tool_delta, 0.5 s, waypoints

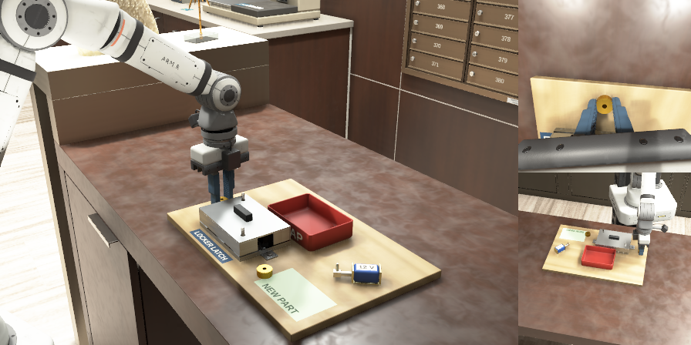R -85 529 1071, -1 100 0, 75 0 66, 22. Camera 560, -1 40 91, 100 2 0

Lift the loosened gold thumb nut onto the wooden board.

R500500501500500500511
